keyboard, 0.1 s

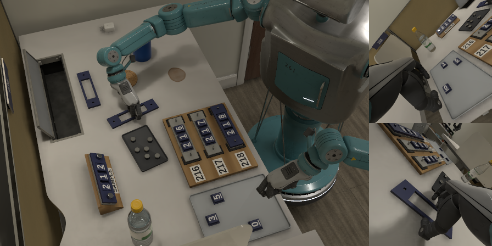R -185 1217 1002, 1 100 0, 52 0 -85, 36, tips 15 12 111, 16 82 112, 6 44 74. L 256 1069 592, 0 100 0, 95 0 33, 22, tips 16 -21 107, 16 -73 108, 7 -44 74. Base. Camera 1228, 0 79 62, 100 0 0

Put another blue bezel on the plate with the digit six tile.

R> f2 x1
